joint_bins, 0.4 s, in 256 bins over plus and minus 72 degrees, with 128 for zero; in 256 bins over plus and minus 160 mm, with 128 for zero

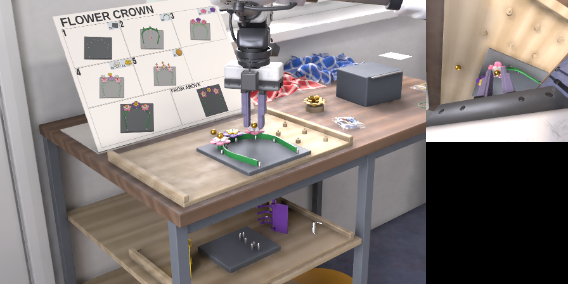R joints -43 99 107 105 86 72 6, 724 -62 52, 0 1 -100, -92 -40 -1, 18. Torso joints 621. Camera 6 875 469, 62 -70 -36, -76 -65 -4

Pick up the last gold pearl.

127 129 126 128 126 129 129 62 128
